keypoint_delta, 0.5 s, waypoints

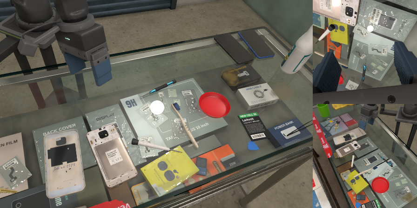R -106 394 387, 17 96 -24, -75 28 60, 80. Camera 537, 8 79 61, 99 -10 0

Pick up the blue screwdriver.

R544512504434519521556486500
